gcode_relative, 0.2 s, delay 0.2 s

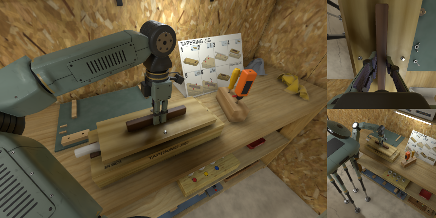R 563 -166 137, 0 3 -100, 100 1 0, 22. Base. Camera 233 -36 476, 68 -32 -66, -42 -91 0

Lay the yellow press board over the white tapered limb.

G91 G1 X0.0 Y0.0 Z0.0 A0.0 B0.0 C0.0 S0.2
